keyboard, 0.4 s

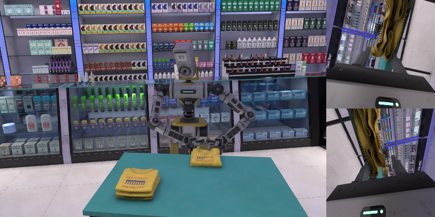R 194 656 1501, 11 -8 -99, 1 -100 8, 58. L 321 656 1482, -40 -7 -91, -1 100 -7, 58. Base. Camera 679, -1 24 97, 100 3 0

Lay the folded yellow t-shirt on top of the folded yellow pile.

R> r1 s2 i3 x12 L> r1 s3 i3 l1 x12
